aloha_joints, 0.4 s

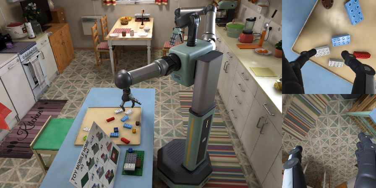R joints -29 138 29 95 -75 40 35, 528 -390 396, 0 0 -100, 0 100 0, 126, tips 0 -75 145, 23 74 147, 0 74 147, -23 74 147. L joints 27 96 -49 133 -69 -11 30, 305 426 106, 1 -1 -100, 14 99 -1, 59, tips 0 39 145, 23 -103 129, 0 -38 147, -23 -103 129. Torso joints 784. Base. Camera -769 1164 1112, 64 -52 -56, -65 -76 -3
[0.477, 1.673, -0.859, 2.324, -1.207, -0.194, 0.516, 0.47, 0.000, 0.039, 0.145, 0.023, -0.103, 0.129, 0.000, -0.038, 0.147, -0.023, -0.103, 0.129, -0.499, 2.415, 0.501, 1.653, -1.304, 0.700, 0.605, 1.00, 0.000, -0.075, 0.145, 0.023, 0.074, 0.147, 0.000, 0.074, 0.147, -0.023, 0.074, 0.147, 0.784, 0.000, 0.000, 0.000]

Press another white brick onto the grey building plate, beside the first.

[0.518, 1.399, -0.795, 2.208, -1.421, -0.287, 0.592, 0.47, 0.000, 0.040, 0.145, 0.023, -0.103, 0.129, 0.000, -0.038, 0.147, -0.023, -0.102, 0.129, -0.495, 2.412, 0.502, 1.658, -1.305, 0.698, 0.607, 1.00, 0.000, -0.075, 0.145, 0.023, 0.074, 0.147, 0.000, 0.074, 0.147, -0.023, 0.074, 0.147, 0.785, 0.000, 0.000, 0.000]
